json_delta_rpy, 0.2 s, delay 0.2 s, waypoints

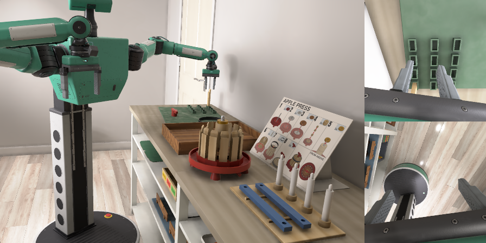R 463 -327 322, 0 0 -100, 0 -100 0, 110. L 153 869 185, 1 -1 -100, -78 -63 0, 40. Base. Camera 1413 -971 530, -61 75 -26, 77 64 5

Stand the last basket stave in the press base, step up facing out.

{"right": {"position": {"x": -0.1, "y": -0.5, "z": -0.4}}, "left": {"position": {"x": -68.7, "y": 98.9, "z": 0.0}, "rotation": {"roll": 0.6, "pitch": 0.1, "yaw": 4.5}}, "base": {"forward": -0.7, "left": -0.5, "turn_left": 0.0}}
